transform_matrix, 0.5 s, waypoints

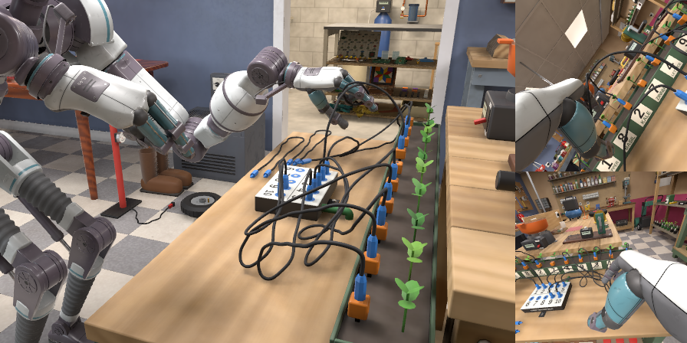R 702 -296 196, 17 62 -76, 97 -25 1, 50, tips 21 9 154, 21 106 155, 9 55 93. L 913 208 142, 68 22 -70, -72 36 -59, 50, tips 22 -10 153, 22 -106 155, 8 -54 93. Base. Camera 1084 -857 409, -35 86 -37, 93 37 0
right matrix: 0.186 0.968 0.169 0.702 0.740 -0.251 0.624 -0.296 0.646 0.009 -0.763 0.196; gripper: 0.050; thumb: 0.021 0.009 0.154; index: 0.021 0.106 0.155; middle: 0.009 0.055 0.093
left matrix: -0.122 -0.724 0.679 0.913 -0.909 0.356 0.217 0.208 -0.399 -0.591 -0.701 0.142; gripper: 0.050; thumb: 0.022 -0.010 0.153; index: 0.022 -0.106 0.155; middle: 0.008 -0.054 0.093
base: 0.000 0.000 0.000

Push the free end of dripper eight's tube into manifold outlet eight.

right matrix: 0.182 0.969 0.168 0.702 0.742 -0.248 0.623 -0.296 0.645 0.012 -0.764 0.195; gripper: 0.051; thumb: 0.022 0.009 0.153; middle: 0.009 0.055 0.092
left matrix: 0.110 -0.833 0.542 0.909 -0.979 0.005 0.205 0.191 -0.173 -0.553 -0.815 0.151; gripper: 0.049; middle: 0.008 -0.054 0.092
